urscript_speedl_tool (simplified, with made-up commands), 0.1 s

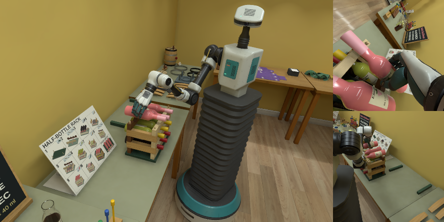R -98 629 1088, -27 96 9, -29 0 -96, 50, tips 17 13 125, 21 78 125, 4 78 126, -12 78 122, -27 87 110. Base. Camera 902, 4 48 87, 100 -7 0

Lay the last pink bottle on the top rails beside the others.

speedl(in_tool([0.012, -0.002, 0.060, -0.10, 0.00, -0.07]), a=5)
rq_move(160)
set_thumb([0.000, 0.000, 0.000])
set_index([0.000, 0.000, 0.000])
set_middle([0.000, 0.000, 0.000])
set_ring([0.000, 0.000, 0.000])
set_little([0.000, 0.000, 0.000])
set_base([0.000, 0.000, 0.00])
